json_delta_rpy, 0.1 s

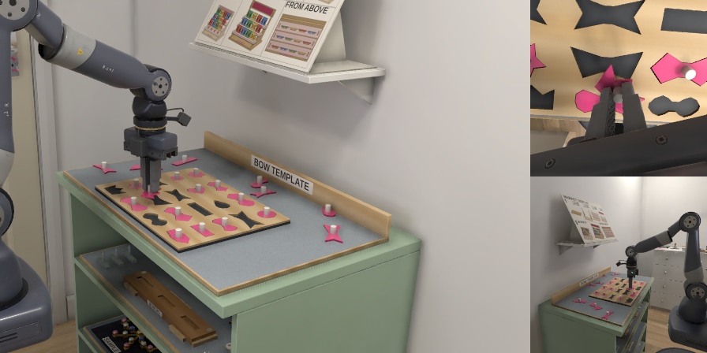R 431 38 63, 0 0 -100, 36 -93 0, 11. Base. Camera -185 -1150 568, 58 74 -34, 80 -60 5

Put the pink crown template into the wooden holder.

{"arm": {"position": {"x": -4.2, "y": 11.4, "z": -0.1}, "rotation": {"roll": 0.0, "pitch": -0.3, "yaw": 4.2}, "grip": 0.07}}
